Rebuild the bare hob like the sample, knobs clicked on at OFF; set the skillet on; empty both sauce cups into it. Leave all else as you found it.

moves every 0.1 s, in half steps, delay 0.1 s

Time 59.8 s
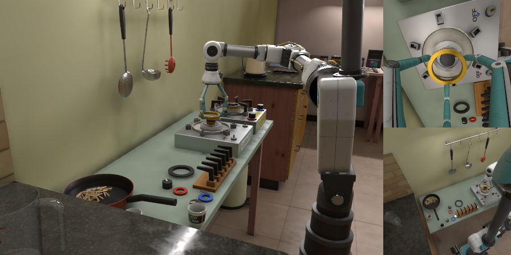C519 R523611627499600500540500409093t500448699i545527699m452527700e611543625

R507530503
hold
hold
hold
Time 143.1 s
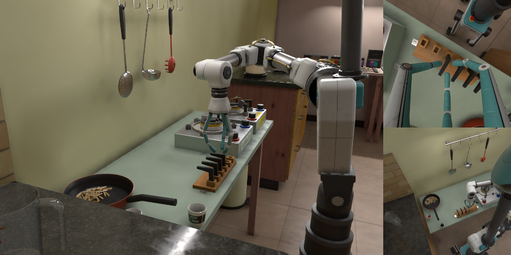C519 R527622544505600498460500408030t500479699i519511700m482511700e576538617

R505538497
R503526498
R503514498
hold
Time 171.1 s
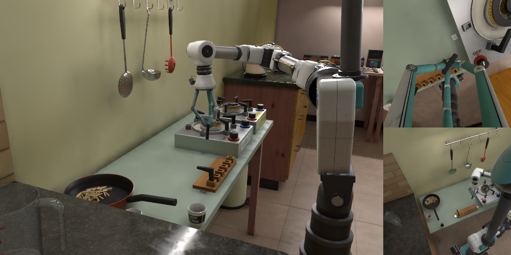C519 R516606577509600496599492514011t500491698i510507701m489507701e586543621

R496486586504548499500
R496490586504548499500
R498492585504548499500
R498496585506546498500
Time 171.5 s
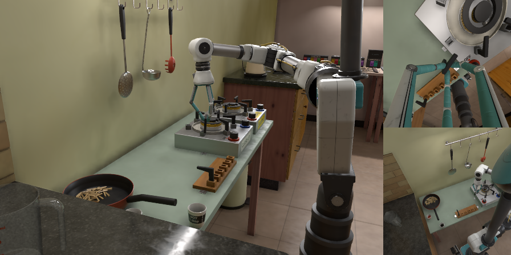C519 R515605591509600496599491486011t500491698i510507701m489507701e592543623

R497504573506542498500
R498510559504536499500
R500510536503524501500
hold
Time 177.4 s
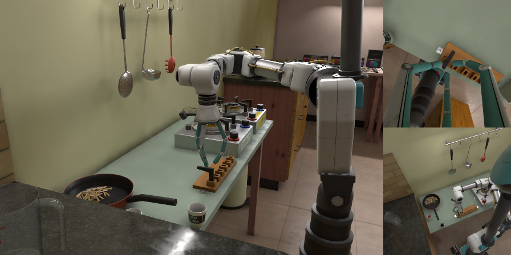C519 R514621515505600498540500592030t500479700i518511700m481511700e546546597

R503528498496502498500
R503542498
R503542498
R502528496
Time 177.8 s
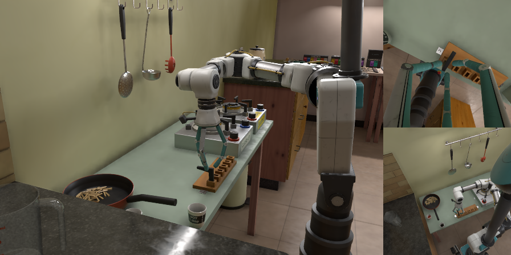C519 R515625515506600496540501592030t500479700i518511700m481511700e546549598

R502514496
hold
R502500499
hold
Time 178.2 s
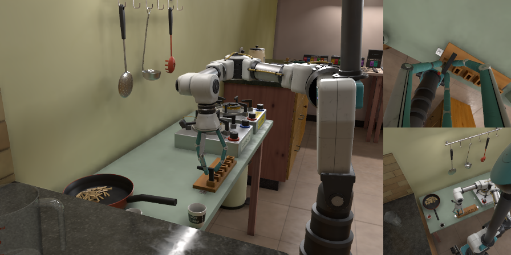C519 R515628515506600496540501591030t500479700i518511700m481511700e546551598

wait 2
Rt500511501i491495500m509495500
Rt500518496
Rt500519495
Rt500521492i496496499m505496499
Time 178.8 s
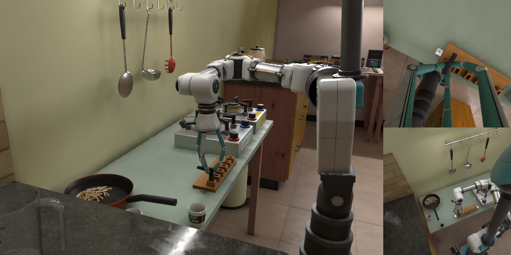C519 R515628515506600496540501591014t500490699i512509700m487509701e546551598

Rt500520492i494492498m508492497
Rt500520491i492487496m510487495
Ri490483494m512482493
Ri489479493m512479493
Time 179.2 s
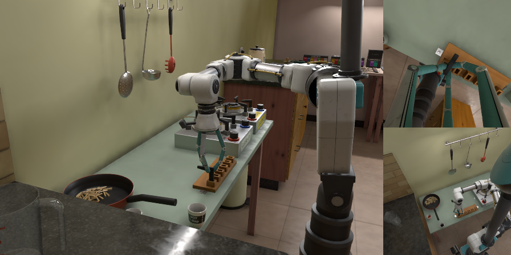C519 R515628515506600496540501591012t500493698i511510701m489510701e546551598

Rt500520492i489477492m511477492
hold
hold
R501478497
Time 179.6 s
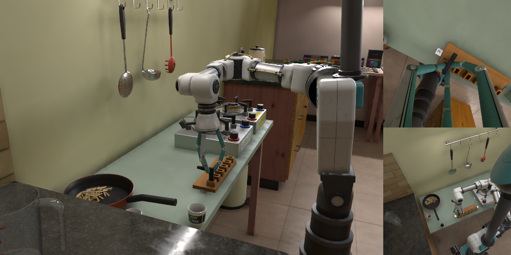C519 R515628515506600496540501591011t500490699i511507700m489507700e546551598

R502460499
R499446510500510500500
R499448524502520499500
R495458544502534499500
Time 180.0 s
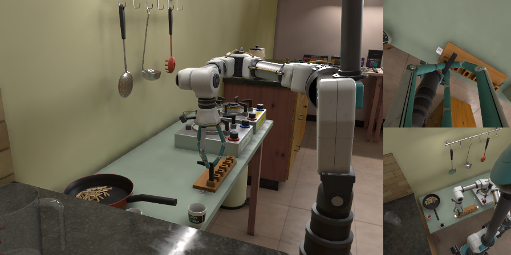C519 R515623516506600496543501591011t500490699i511507700m489507700e547549599

R494468557502542499500
R490476566502548499500
R491480570502550499500
R491482570503550498500
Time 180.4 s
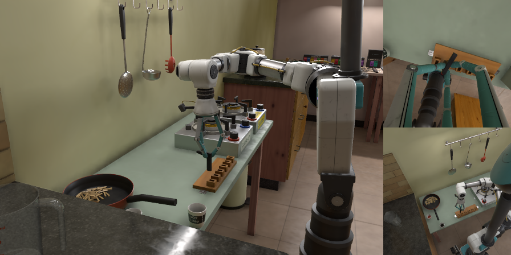C519 R513618525506600495563500578011t500490699i511507700m489507700e553546604

R493484569503550498500e552490536
R493484569503550498500
R493484569502548499500
R491484570502548499500
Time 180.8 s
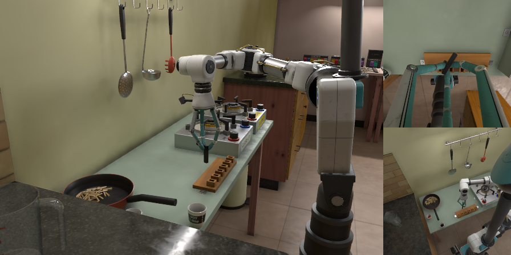C519 R512616537506600495582498557011t500490699i511507700m489507700e561545610

R491484570502548499500
R490484569503550498500
R493486569503550498500
R493486569503550498500
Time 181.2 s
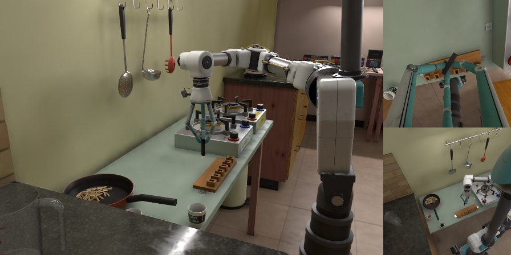C519 R510613549505600494595497532011t500490699i511507700m489507700e569545614

R493486569502550499500
R491486570503550501500
R491486570502550499500
R491486570502548499500e539498515
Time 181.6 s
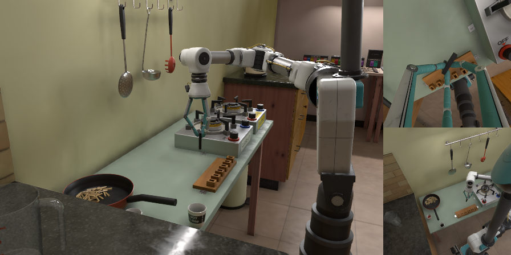C519 R508612561504600494600496503011t500490699i511506700m489507700e576545618

R491486570502548499500e535496513
R491486570502548499500e531496511
R493488569503550498500e531498511
R493488569501550497500e527498509
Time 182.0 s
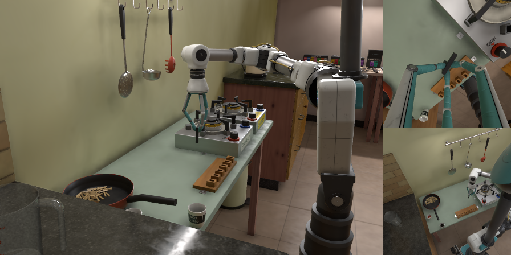C519 R506610573503600493597495476011t500490699i511506700m489507700e582544620

R493488569502550499500
R491488570501550497500
R491488570502548499500
R491488570501550497500
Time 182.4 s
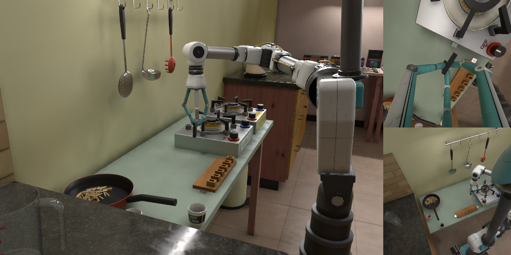C519 R505608585503600493586494449011t500490699i511506700m489507700e586543621

R493488569502548499500
R493488569501550497500
R491490570502550496500
R491490570502550496500
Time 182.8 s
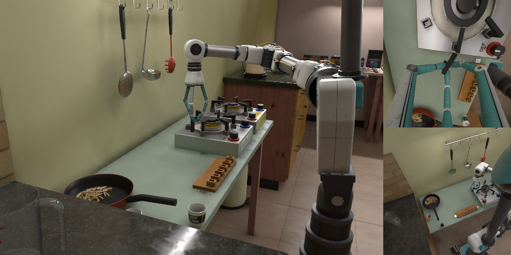C519 R503607597502600492568493427011t500490699i511506700m489507700e588544622

R491492570501548497500
R493490569502548499500
R494492571502550499500
R492492572501550497500
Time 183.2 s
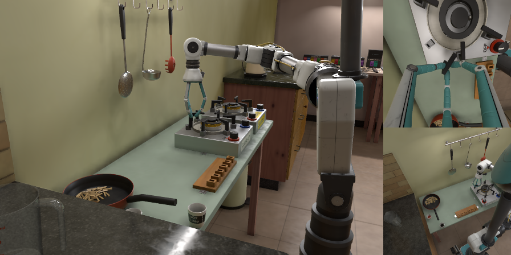C519 R501606609502600492545492411011t500490699i511506700m489507700e589544622

R493494569501548497500
R493498562501544497500
R495502551501538497500
R496502531502524499500
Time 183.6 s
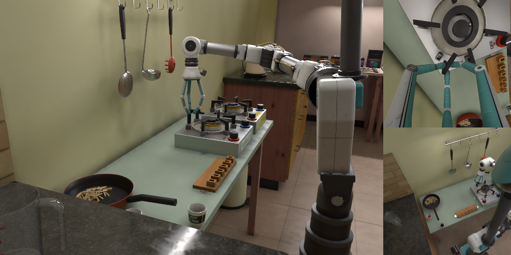C519 R500606621501600491519491402011t500490699i511506700m489507700e588544622

hold
hold
hold
R502496496500500500500
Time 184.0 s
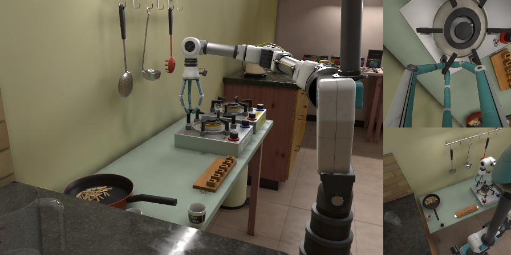C519 R499607624501600491511491401011t500490699i511506700m489507700e588544622

hold
R502500499503502501500
R501506497507502500500e502494499
R501512497510502501500
R502518496
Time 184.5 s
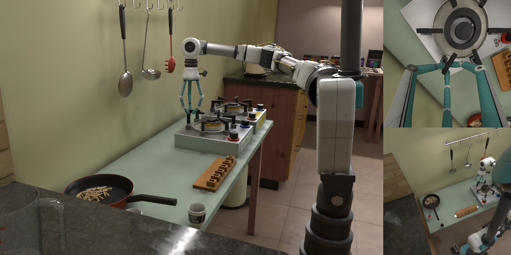C519 R499608625501600493510493401011t500490699i511506700m489507700e588544622

R502516496
hold
R501502497
hold
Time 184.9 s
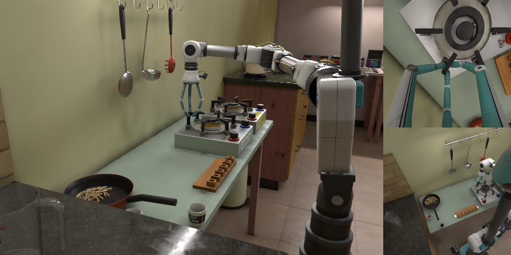C519 R499610625500600496510496401011t500490699i511506700m489507700e588544622

hold
R501512497
R501526497
R503526498
R503514498
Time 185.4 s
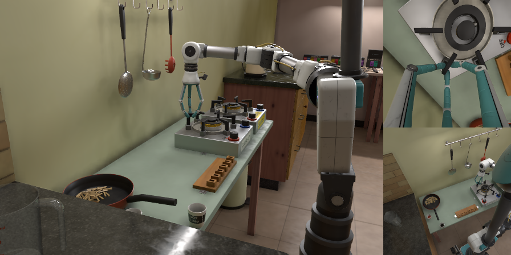C519 R499612625500600496510496401011t500490699i511506700m489507700e588544622

hold
hold
hold
Rt500518494i499499500m501499500
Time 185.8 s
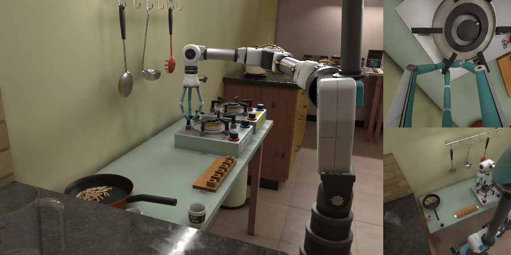C519 R499614625500600496510496401011t500490699i511506700m489507700e589545622

R501496497t500506498m501500500
Rt500499500i500499500m500499500
R499492496t500497500i501497499m499497499
R501482497t500497500i502498499m498498499
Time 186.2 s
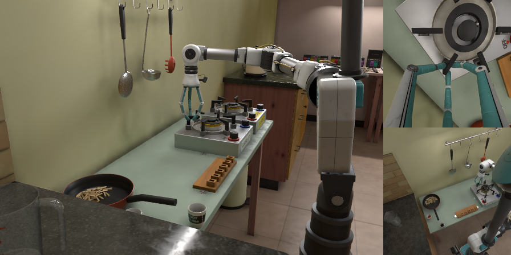C519 R499614625500600496510496401014t500490699i512509701m488510701e589545622

R501470497t500498500i502500500m498500500
R502460496t500495500i505502500m495502500
R502460496t500489500i509505500m491504500
R502470496i507504499m493503499
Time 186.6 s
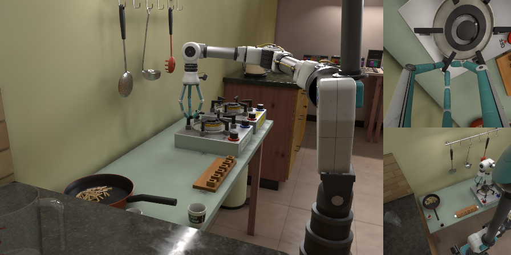C519 R499611625500600496510496401020t500485699i515509700m485509700e588544622

Rt500495500
hold
hold
hold
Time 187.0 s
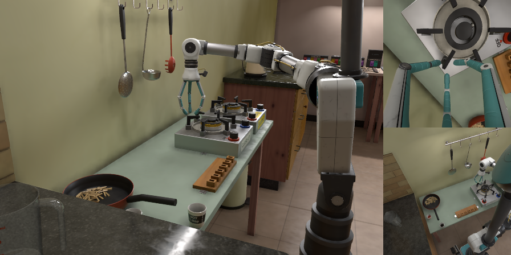C519 R499608624500600496510496401037t500476699i522513699m478512699e588543622

Rt500513499i516509501m484510501
Rt500521494i519511503m481511503
Rt500521493i519511502m481511502
Rt500518493i517510499m483510499
Rt500514496i514508498m486508498
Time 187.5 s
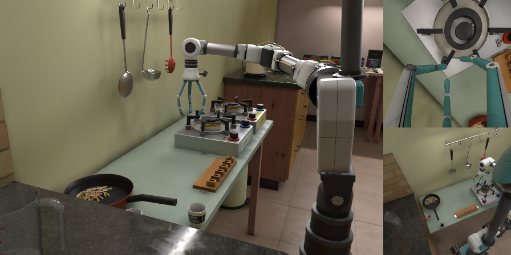C519 R499608624500600496510496401052t500496694i540523702m460523702e588543622

Rt500513496i511506498m489506498
Rt500513496
Rt500511496
Rm499501500
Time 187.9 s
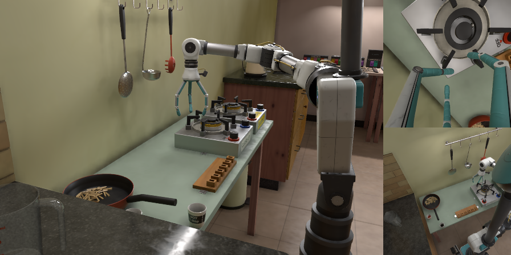C519 R499608624500600496510496401082t500515688i555532700m445532700e588543622

Rt500502499
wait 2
R495486482500498500500
R489478462501492502500
R474480424503484505500
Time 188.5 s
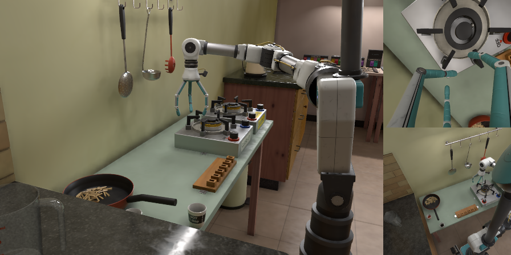C519 R499607624500600496510496401088t500522685i556532700m444532700e588543622

R464490392505478508500
R456500369505474511500
R453506361505472511500e457494485
R452508360507472510500
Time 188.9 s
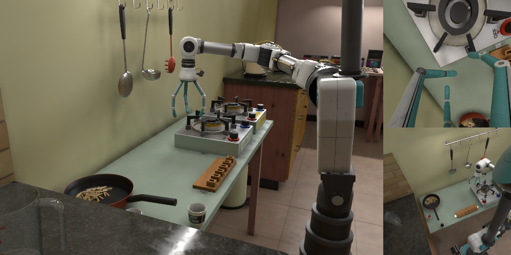C519 R494606610497600498521499402088t500522685i556532700m444532700e584542621

R453510361507472510500
R453512361507472510500
R453514361507472510500
R453514361507472507500
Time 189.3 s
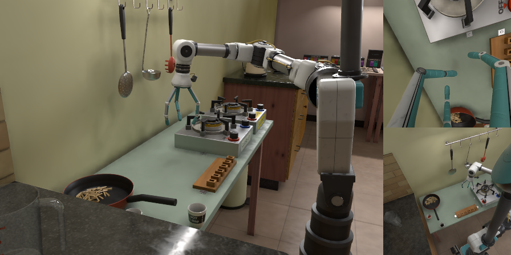C519 R485608587491600501536504407088t500522685i556532700m444532700e575541617

R452512360508472509500
R453514361508472509500e420496450
R455514360508472509500e421490444
R454516363510472508500
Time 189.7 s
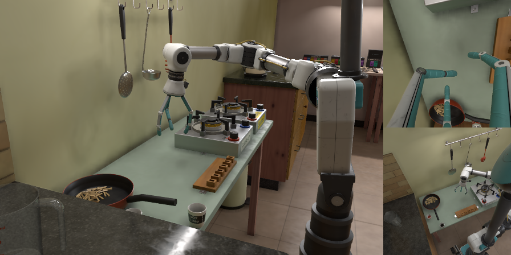C519 R477610565486599504550510414088t500522685i556532700m444532700e562540609

R453516361510472508500
R453518361510472508500
R453518361510472508500
R453518361510472508500
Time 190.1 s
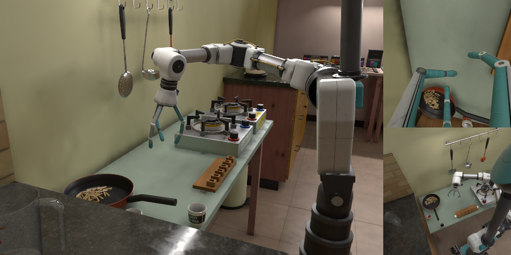C519 R468613543482598507563517424088t500522685i556532700m444532700e547538597

R453518361510472508500
R454518363510472508500
R454520363513472508500
R454520363513472508500e438502383
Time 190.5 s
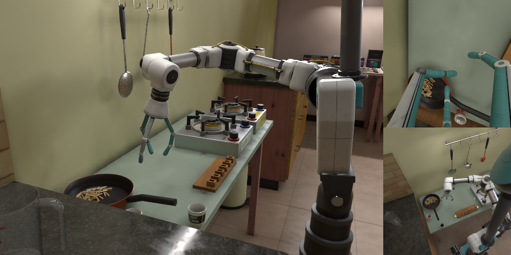C519 R460617520477597509573524436088t500522685i556532700m444532700e534539581

R453522361513472508500
R454524363513474508500
R454526367513474506500
R461526385512478507500
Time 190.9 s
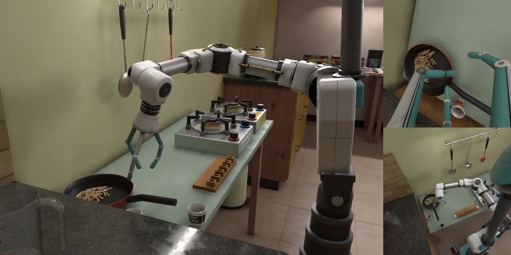C519 R451620498471595512581531451088t500522685i556532700m444532700e524540561

R469522408510482505500
R483516444505488504500
hold
hold
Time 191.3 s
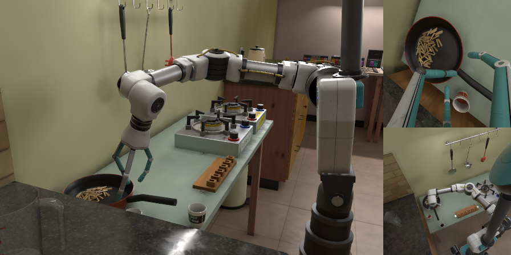C519 R445624481468593515585536462088t500522685i556532700m444532700e519542543

hold
hold
hold
R496510501
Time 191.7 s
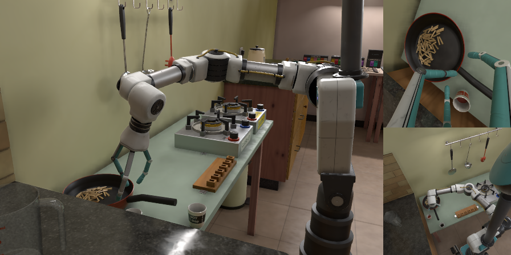C519 R445625481467593514586536463088t500522685i556532700m444532700e519543543

R488524503
R484538505
R482542505
R483544506
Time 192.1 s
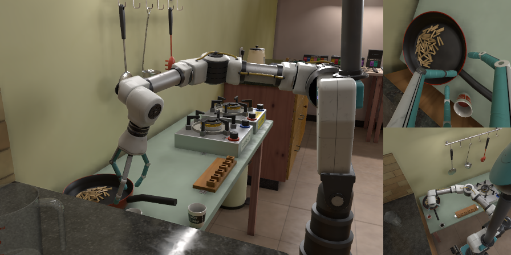C519 R443629482467593514586536463088t500522685i556532700m444532700e519545543

R483544506
R483542506
R486540504
R491526504i498499500m501499500
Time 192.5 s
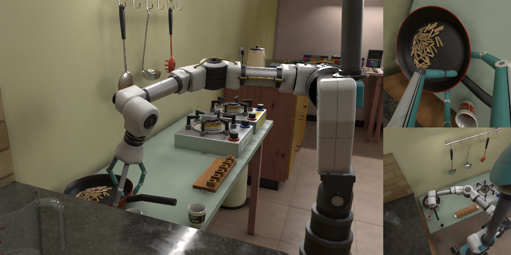C519 R440637483467593514586536463089t500522685i557533699m443533700e518550541

Ri498498501m501498500
Ri499499500m501499500
hold
hold
Rt500515488i501500500
